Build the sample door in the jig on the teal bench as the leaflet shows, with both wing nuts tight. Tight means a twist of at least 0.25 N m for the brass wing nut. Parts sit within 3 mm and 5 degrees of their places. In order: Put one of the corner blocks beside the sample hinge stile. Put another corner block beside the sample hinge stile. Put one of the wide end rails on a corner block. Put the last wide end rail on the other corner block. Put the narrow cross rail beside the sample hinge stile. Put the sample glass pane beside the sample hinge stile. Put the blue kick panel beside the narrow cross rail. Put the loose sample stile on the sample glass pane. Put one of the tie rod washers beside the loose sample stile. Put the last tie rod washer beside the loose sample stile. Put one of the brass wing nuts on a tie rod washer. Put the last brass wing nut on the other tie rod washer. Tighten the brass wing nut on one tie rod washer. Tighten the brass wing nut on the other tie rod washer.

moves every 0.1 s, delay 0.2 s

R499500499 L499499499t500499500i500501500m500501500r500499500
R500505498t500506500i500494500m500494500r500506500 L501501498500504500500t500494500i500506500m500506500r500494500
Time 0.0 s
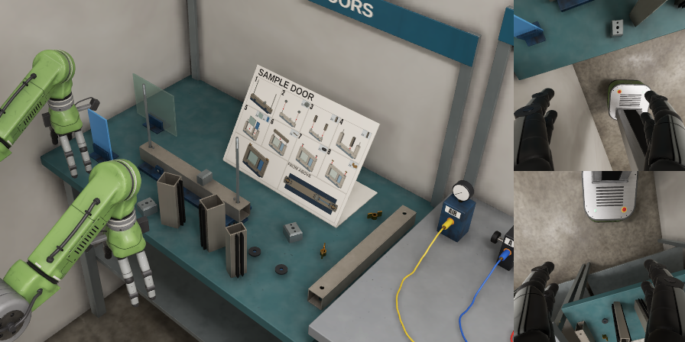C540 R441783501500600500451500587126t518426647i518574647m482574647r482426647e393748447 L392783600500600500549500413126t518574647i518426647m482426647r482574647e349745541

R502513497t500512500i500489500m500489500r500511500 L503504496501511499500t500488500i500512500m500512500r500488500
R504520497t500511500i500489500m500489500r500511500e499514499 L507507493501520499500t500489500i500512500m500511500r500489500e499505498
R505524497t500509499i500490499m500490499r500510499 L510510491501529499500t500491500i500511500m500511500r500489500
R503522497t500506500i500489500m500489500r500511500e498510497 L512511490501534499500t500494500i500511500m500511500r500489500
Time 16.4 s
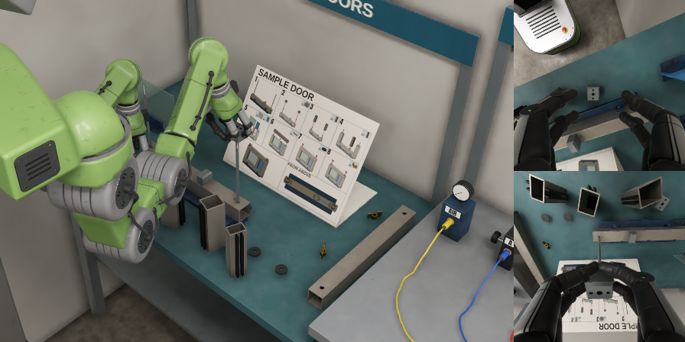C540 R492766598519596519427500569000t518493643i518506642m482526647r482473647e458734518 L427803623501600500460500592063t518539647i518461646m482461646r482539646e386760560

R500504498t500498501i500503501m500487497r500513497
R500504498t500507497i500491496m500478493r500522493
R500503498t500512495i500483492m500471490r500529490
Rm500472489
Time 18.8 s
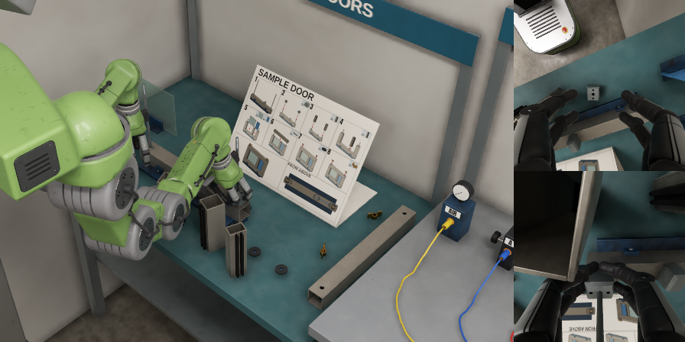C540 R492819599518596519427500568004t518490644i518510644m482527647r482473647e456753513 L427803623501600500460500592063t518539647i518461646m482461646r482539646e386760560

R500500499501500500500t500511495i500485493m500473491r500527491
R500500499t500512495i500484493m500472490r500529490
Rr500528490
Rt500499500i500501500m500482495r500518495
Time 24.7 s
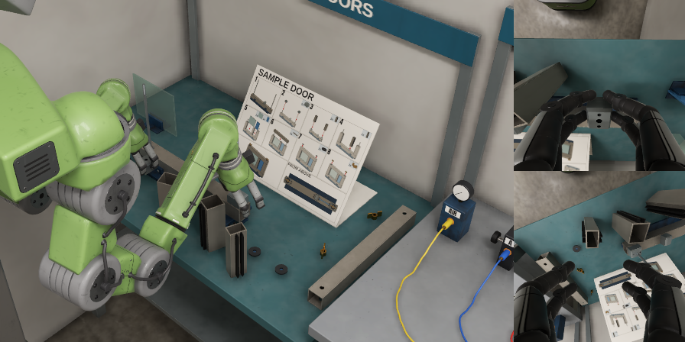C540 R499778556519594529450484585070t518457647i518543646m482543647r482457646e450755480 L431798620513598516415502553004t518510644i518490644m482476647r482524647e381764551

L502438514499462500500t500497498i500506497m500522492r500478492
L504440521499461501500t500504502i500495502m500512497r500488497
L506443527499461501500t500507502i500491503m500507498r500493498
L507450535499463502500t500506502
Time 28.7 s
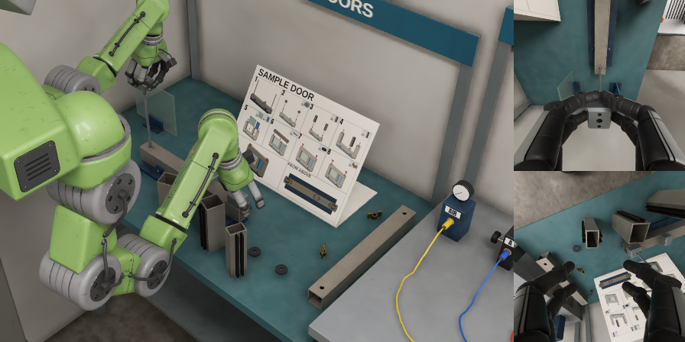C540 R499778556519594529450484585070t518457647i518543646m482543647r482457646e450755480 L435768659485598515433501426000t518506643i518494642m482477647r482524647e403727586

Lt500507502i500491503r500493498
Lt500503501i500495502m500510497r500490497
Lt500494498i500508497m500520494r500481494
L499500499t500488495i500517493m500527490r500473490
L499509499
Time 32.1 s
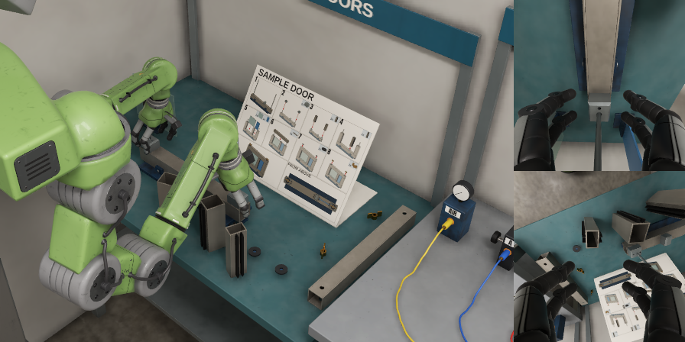C540 R499778556519594528450484585070t518457647i518543646m482543647r482457646e450755480 L436813657485598515432501427069t518542647i518458647m482457646r482543647e403743582

L517466459500493502500
L517468457499491503500
L517470455499490503500
L517475453500490503500
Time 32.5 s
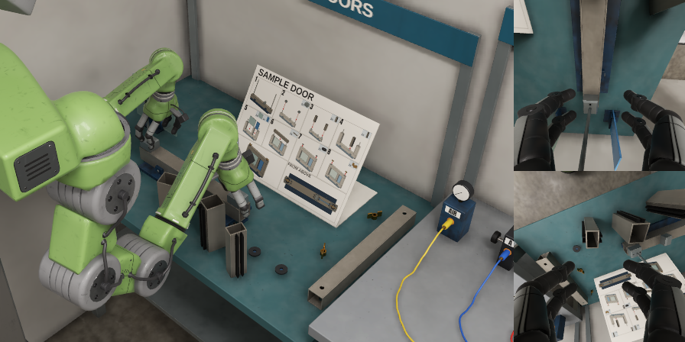C540 R499778555519594529450484585070t518457647i518543646m482543647r482457646e450755480 L442799642482597515438501422070t518543647i518457647m482457647r482543647e404744573

L517482449500489503500
L517488447500489503500
L517492447501490503500
L516497448501491502500
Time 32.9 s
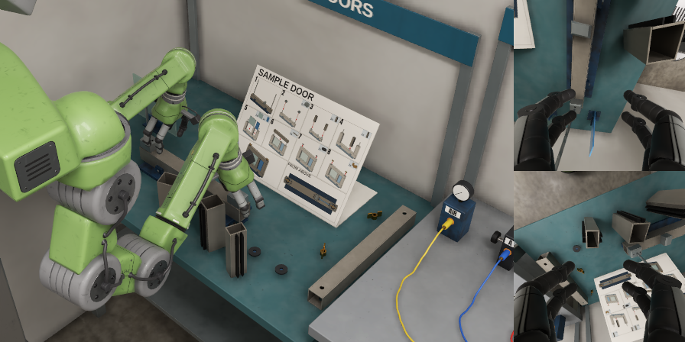C540 R499778555519594529450484585070t518457647i518543646m482543647r482457646e450755480 L450790620476596513451500413070t518543647i518457647m482457647r482543647e406740563

L513502453500492502500
L509509462500493502500
L504514472500495501500
L500515484500497501500
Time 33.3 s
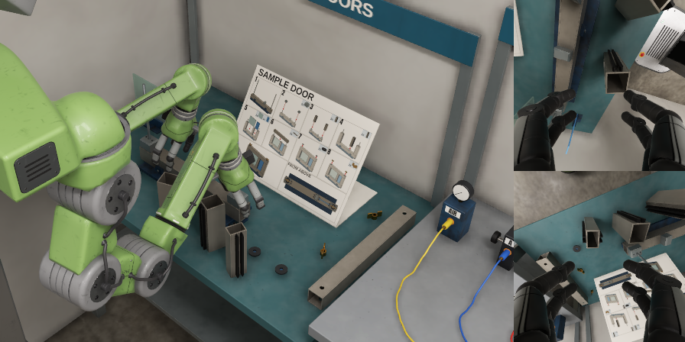C540 R499778555519594529450484585070t518457647i518543646m482543647r482457646e450755480 L455789603473595512460500408070t518543647i518457647m482457647r482543647e406738555

L498512493500498500500
L498507498
hold
hold
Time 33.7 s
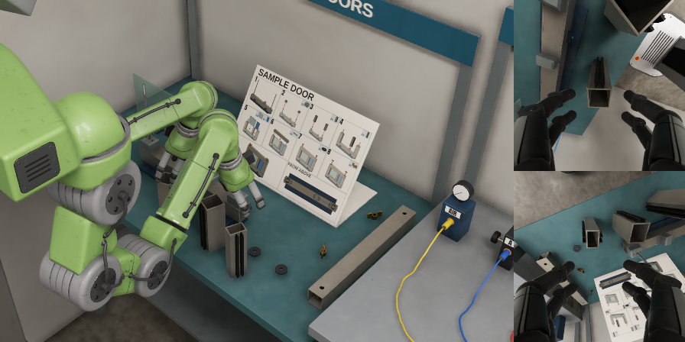C540 R499778555519594529450484585070t518457647i518543646m482543647r482457646e450755480 L455795597471595512464500407070t518543647i518457647m482457647r482543647e406740553

hold
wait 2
L498500500
hold
L499500500
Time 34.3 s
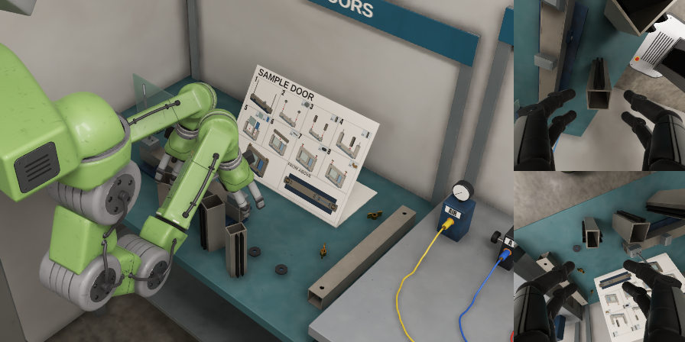C540 R499778555519594529450484585070t518457647i518543646m482543647r482457646e450755480 L455795597471595511464500407070t518543647i518457647m482457647r482543647e405740553

hold
hold
L496509500t500499500i500501500m500501500r500499500
L493518501t500493500i500507500m500507500r500493500
L492521502t500488500i500512500m500512500r500488500
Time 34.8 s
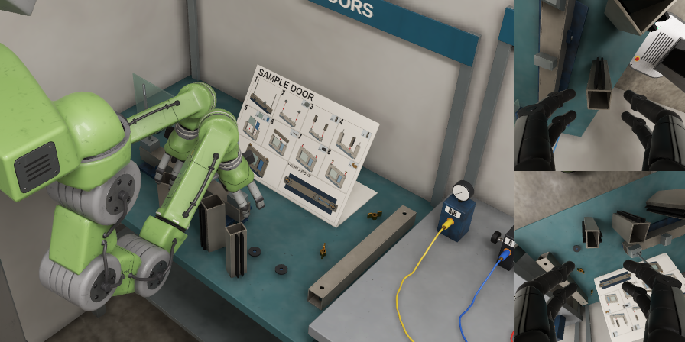C540 R499778555519594529450484585070t518457647i518543646m482543647r482457646e450755480 L455797598471595511464501407070t518543647i518457647m482457647r482543647e405741553

L494517502500500500500t500488500i500512500m500512500r500488500
L496512501t500488500i500512500m500512500r500488500
L497508500t500498500i500502500m500502500r500498500
Lt500495498i500508498m500508498r500492498
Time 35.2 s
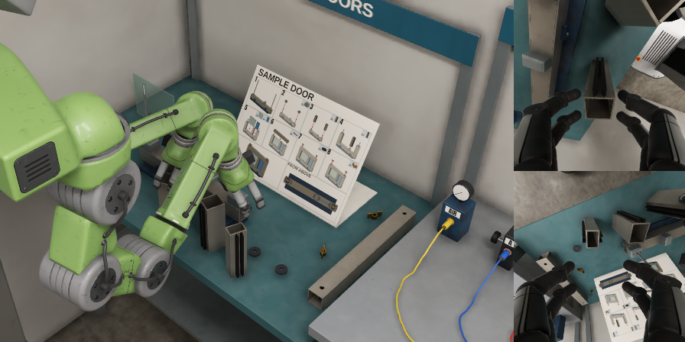C540 R499778555519594529450484585070t518457647i518543646m482543647r482457646e450755480 L453804598471595511464500407046t518530647i518468647m482468647r482532647e404745553

L498502499t500488497i500516496m500516496r500485496
L499500500t500483495i500524493m500524493r500477493
Lm500522493
Li500522493
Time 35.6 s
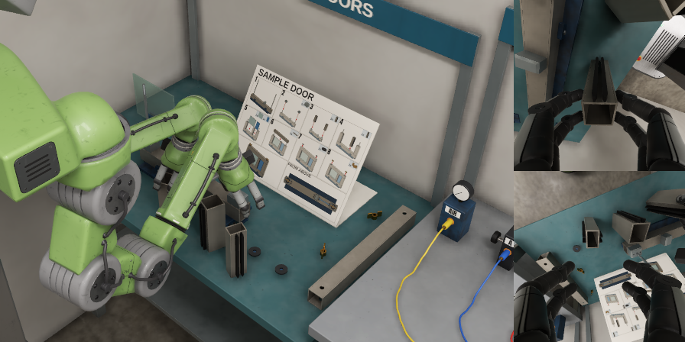C540 R499778555519594529450484585070t518457647i518543646m482543647r482457646e450755480 L452806599471595511464500407039t518527646i518472646m482472646r482527646e403745553

L499498499
L499489500
L500477501
L501463506
L501454513
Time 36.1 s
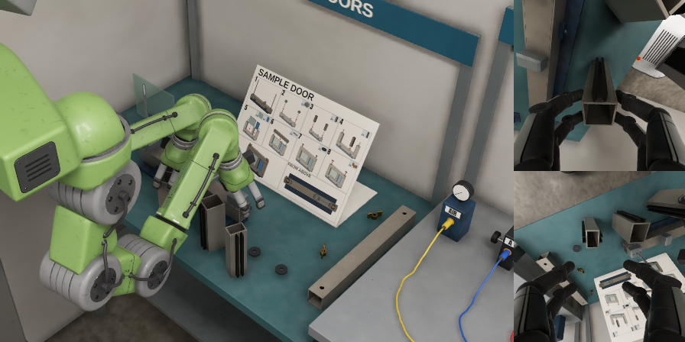C540 R499778556519594529450484585070t518457647i518543646m482543647r482457646e450755480 L452800599471595511464500407039t518527646i518472646m482472646r482527646e403743553

L504451522500501500500
Re501501501 L506453529500503500500e516464519
Re501502501 L508455533500506501500e517463521
L510456535500508500500
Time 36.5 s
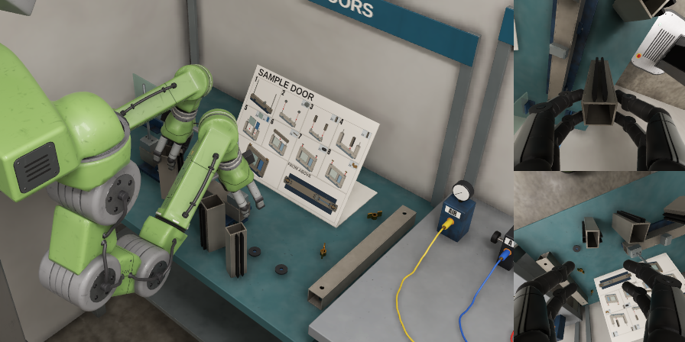C540 R499777555519594529450484585070t518457647i518543646m482543647r482457646e450755480 L454781609471595512461500408039t518527646i518472646m482472646r482527646e407732558

L511458534500510500500
L511456533500511500500
L509455533501511500500
L507455533501511499500
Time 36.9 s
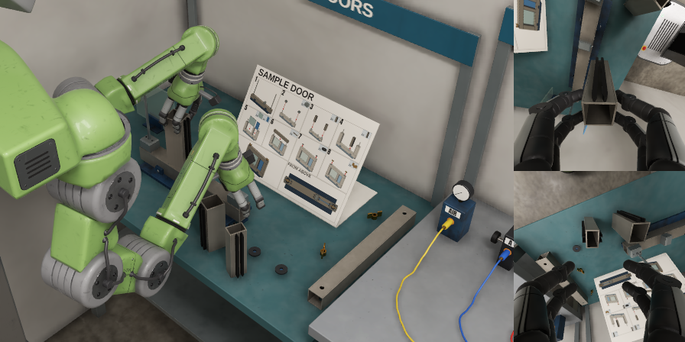C540 R499778556519594529450484585070t518457647i518543646m482543647r482457646e450755480 L459765622473595514450499413039t518527646i518472646m482472646r482527646e415719567

L502456534501511499500
L496457535500510499500
L486461536501509500500
L477465535501507500500e495488523
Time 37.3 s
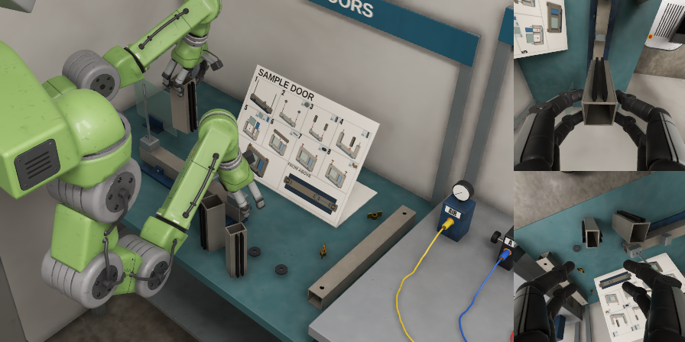C540 R499778555519594529450484585070t518457647i518543646m482543647r482457646e450755480 L460746639476595519437499423039t518527646i518472646m482472646r482527646e419707576

L467471533501504500500e489492520
L461476531
L458483528
L459489524
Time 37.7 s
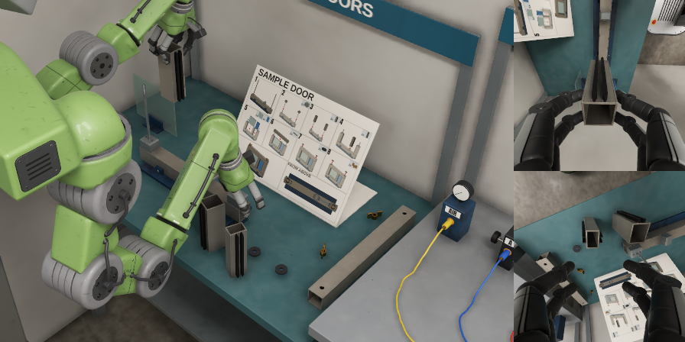C540 R499778556519594529450484585070t518457647i518543646m482543647r482457646e450756480 L447735653477595521433500426039t518527646i518472646m482472646r482527646e415702584

L464494518
L471499513
L482511507500500500500
L491521502e494514501
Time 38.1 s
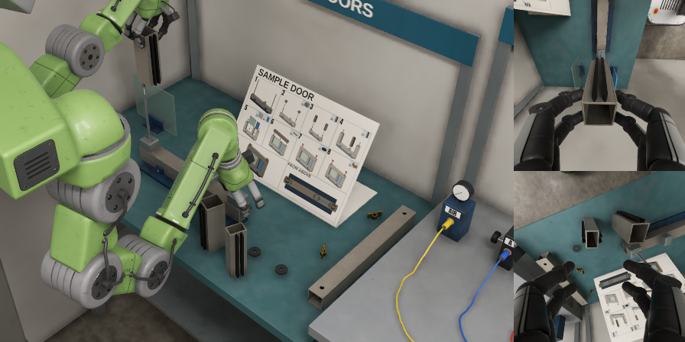C540 R499778556519594529450484585070t518457647i518543646m482543647r482457646e451756480 L433734661477595521433500426039t518527646i518472646m482472646r482527646e407703589

L497535499e496520496
Re500498501 L499545498
L500552498
L500552499
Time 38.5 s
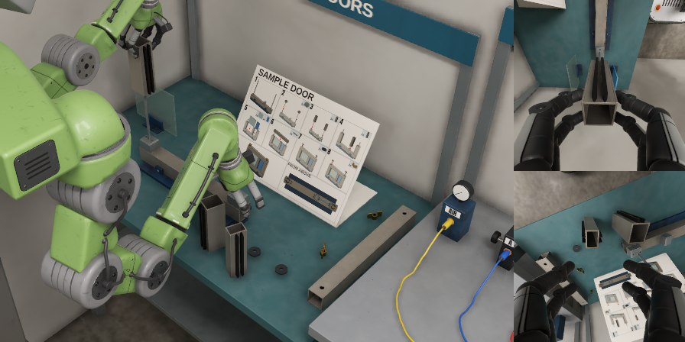C540 R499778556519594528450484585070t518457647i518543646m482543647r482457646e451756480 L431748662477595520433499426039t518527646i518472646m482472646r482527646e405712588

L499553498
L499550498
L500543498
L500534498
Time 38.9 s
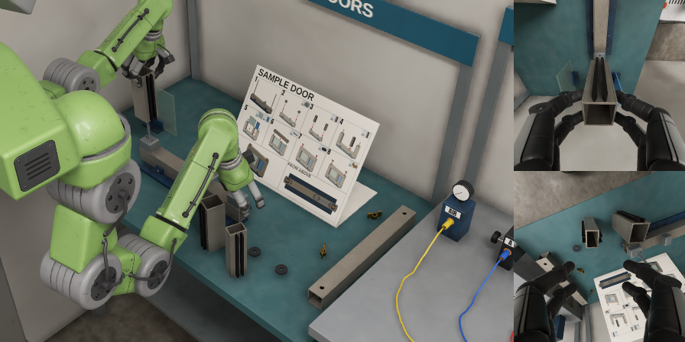C540 R499778556519594529450484585070t518457647i518543646m482543647r482457646e450755480 L431770662477595520433499426039t518527646i518472646m482472646r482527646e404725586

L500524498
L500516498
L500507498
hold
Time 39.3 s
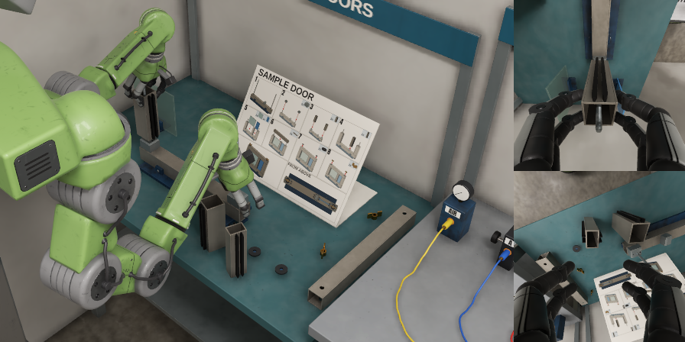C540 R499778556519594529450484585070t518457647i518543646m482543647r482457646e450755480 L431782662477595520433499426039t518527646i518472646m482472646r482527646e403730585

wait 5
L500498498
hold
hold
hold
hold
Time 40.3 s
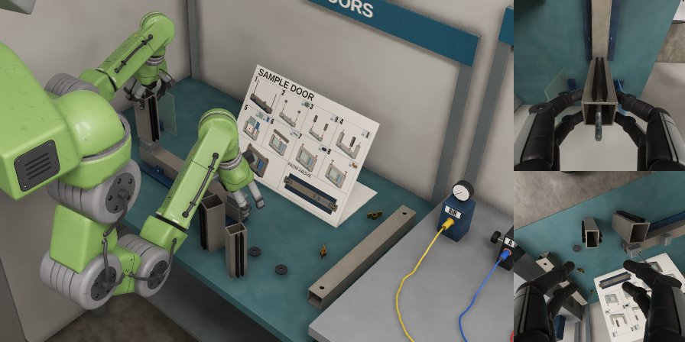C540 R499778556519594529450484585070t518457647i518543646m482543647r482457646e450755480 L432782661477595521433500426039t518527646i518472646m482472646r482527646e403731584

L500500499
L500501499499500500500
L500502498
L500502498
L499504498
L499503499
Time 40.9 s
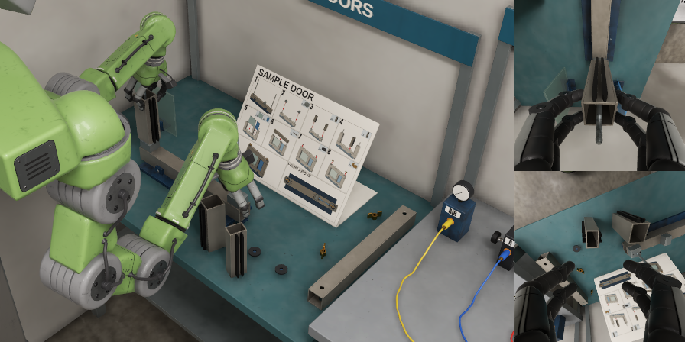C540 R499778556519594529450484585070t518457647i518543646m482543647r482457646e450755480 L432783661477595520433499426039t518527646i518472646m482472646r482527646e403731585

L499503499
L500503499
L500503498
L500502498
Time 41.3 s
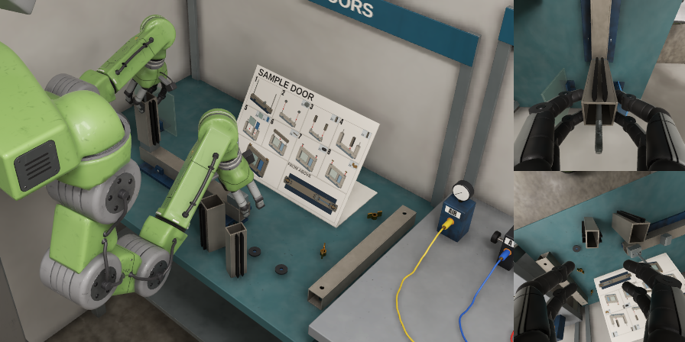C540 R499778556519594529450484585070t518457647i518543646m482543647r482457646e450755480 L432786662477595520433499426039t518527646i518472646m482472646r482527646e403732585

hold
hold
hold
L499503499
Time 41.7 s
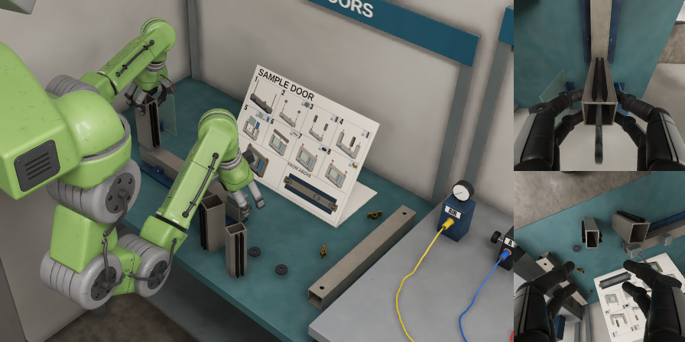C540 R499778556519594529450484585070t518457647i518543646m482543647r482457646e450755480 L432787661477595520433499426039t518527646i518472646m482472646r482527646e403732585

L499509499
L500510498
L500507498
L500503499501500500500
hold
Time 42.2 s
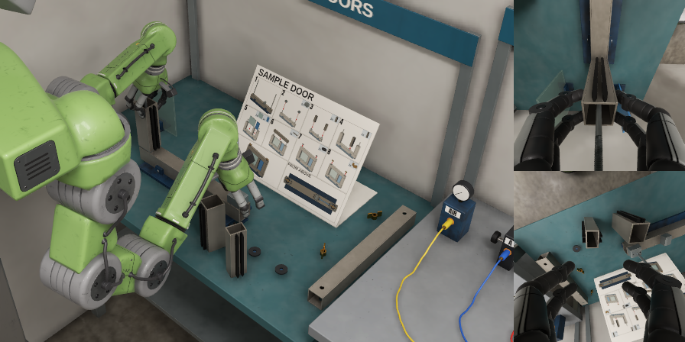C540 R499778556519594529450484585070t518457647i518543646m482543647r482457646e450755480 L432791661477595519433499426039t518527646i518472646m482472646r482527646e403734585

hold
R493501506498500501500 Lt500488496i500517495m500516495r500484495
R485504515495500503500 L500498499t500496499i500506499m500506499r500494499
R476507525492500506500 Lt500501500i500499500m500499500r500501500
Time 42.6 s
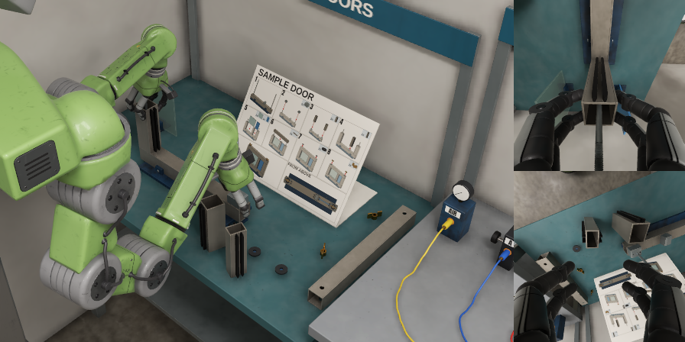C540 R499778556519594528451484585070t518457647i518543646m482543647r482457646e451755481 L432791662477595520433499426039t518527646i518472646m482472646r482527646e403734584

R471511531489500508500 L500496499t500501500i500499500m500499500r500501500
R470516534487500509500 L502487496t500502500i500499500m500499500r500502500
R473521532486500509500 L505477493499503500500t500502500i500498500m500498500r500502500
R480522525489500508500 L507470488496513502500t500506500i500495500m500495500r500505500
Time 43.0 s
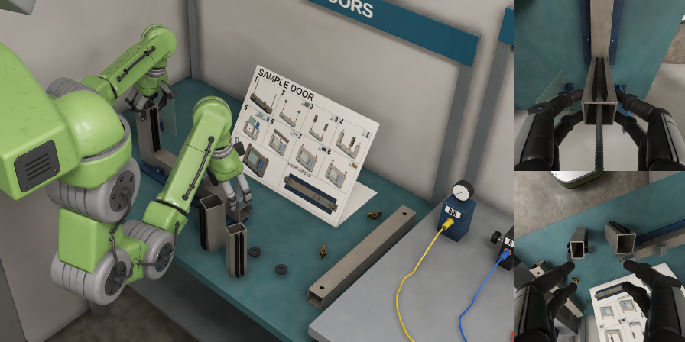C540 R487783569508599512452493587070t518457647i518543646m482543647r482457646e453750495 L432789661477595520433499426043t518529647i518470646m482470646r482529646e403733584

R486521518493500505500 L508467482494524503500t500507500i500493500m500493500r500507500
R492518510497500503500 L508468474493532503500e498501486
R495513503 L507472467493536503500e496506481
R498507499 L506478463494537503500e494508477
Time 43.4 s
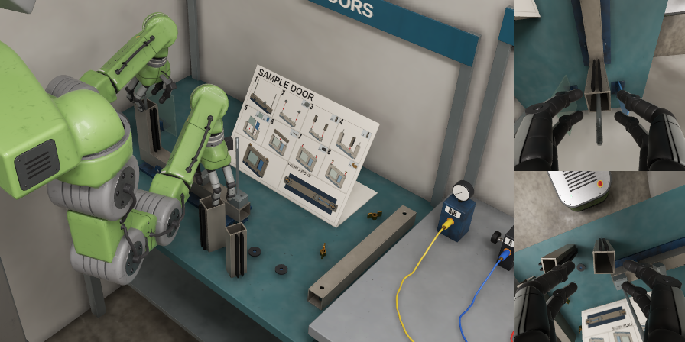C540 R481791577501600500452501588070t518457647i518543646m482543647r482457646e455747506 L435778657480596521417494444054t518535647i518465646m482465646r482534646e403732580

L505483462495537503500e492509476
L504489461496537503500e491511475
L502494461496537504500e490512475
L501498462496537504500e489512475
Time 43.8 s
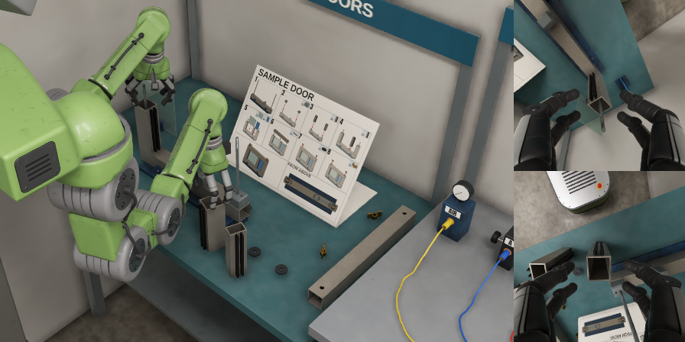C540 R480794577500600500452500588070t518457647i518543646m482543647r482457646e455748506 L438770642488596523401489494058t518537646i518463646m482463646r482536646e399736569

L499501463496537505500e487509477
R500499499 L497504464496537505500e485507477
Re501500501 L496506464496538506500e484504477
Re501502501 L496509464495538506500e484502478
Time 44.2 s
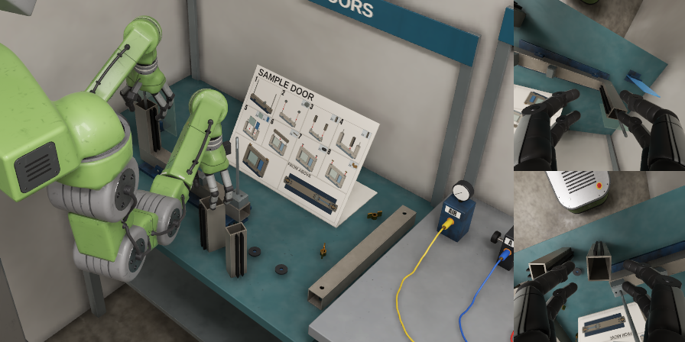C540 R480794577500600500452500588070t518457647i518543646m482543647r482457646e455748506 L438769627495597524412484545058t518537646i518463646m482463646r482536646e393741559

Re501502501 L495511465495537506500e484500479
Re501502501 L494512466494537506500e485501481
L494513467494537507500
L493514468493536506500
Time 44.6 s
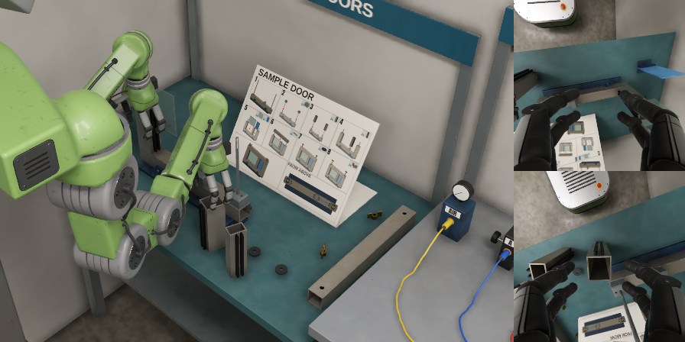C540 R480794577500600500452500588070t518457647i518543646m482543647r482457646e455749506 L436773613499598520449482584058t518537646i518463646m482463646r482536646e386742549

L493515467493536506500
L493516467493536505500
L493516466492537504500
Re500501501 L492517466492536503500e485503485
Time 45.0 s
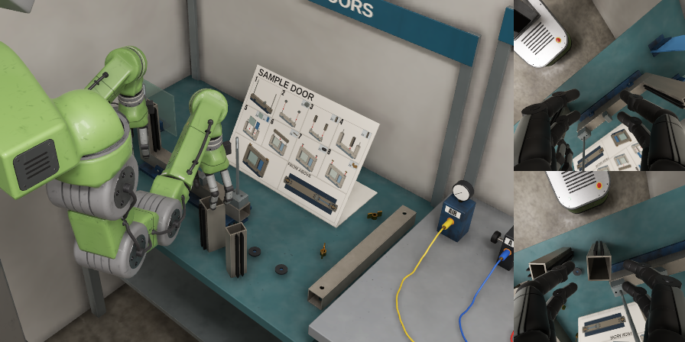C540 R480794577500600500452500588070t518457647i518543646m482543647r482457646e455749506 L434779599499599512500488599058t518537646i518463646m482463646r482536646e380745543

Re500502501 L492517466493534502500e483501484
L493515469495529501500e484503485
L494512474496523500500e486504488
L495510480497517499500e489502491
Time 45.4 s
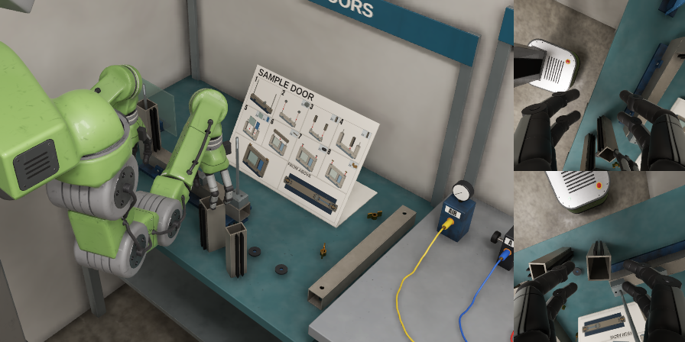C540 R480794577500600500452500588070t518457647i518543646m482543647r482457646e455750507 L430786584499600502553499585058t518537646i518463646m482463646r482536646e373747536

L496506487498512499500e492501494
L498503493e496500497
hold
L500500499500500500500
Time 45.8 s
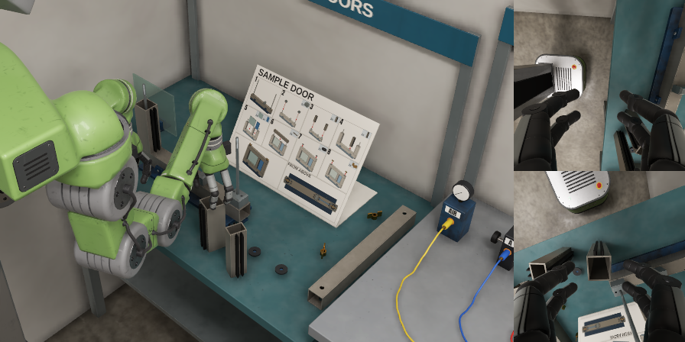C540 R480794577500600500452500588070t518457647i518543646m482543647r482457646e455750507 L429789578500600500568500573058t518537646i518463646m482463646r482536646e369748533

hold
R500501499t500503500i500497500m500497500r500503500
R500510499t500508500i500491500m500492500r500509500
R500518499t500512500i500488500m500488500r500512500 L499499499
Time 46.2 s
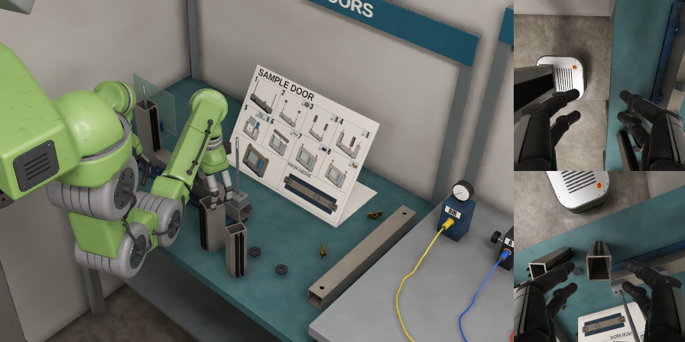C540 R480794577500600500452500588069t518458647i518543646m482543647r482457646e455750507 L429790578500600500568500573058t518537646i518463646m482463646r482536646e369747533

R500520499t500512500i500488500m500488500r500512500
R500517499t500512500i500488500m500488500r500512500
R500513499t500503499i500497499m500496499r500504499
R499509499t500507498i500490498m500490498r500510498
